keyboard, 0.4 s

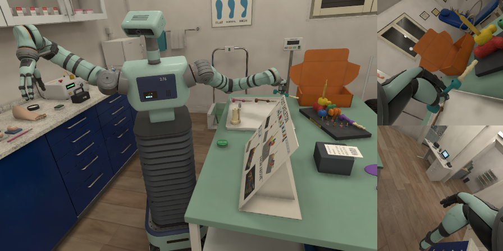R -547 204 769, 0 100 0, 11 0 -99, 81, tips 13 -10 103, 18 89 104, 3 90 105. L 521 460 1313, 19 93 32, -70 35 -62, 6, tips 13 -30 104, 18 -47 105, 3 -48 105. Base. Camera 600, -3 44 90, 100 8 0

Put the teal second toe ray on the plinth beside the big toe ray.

L> d66 r1 s66 e10 x6
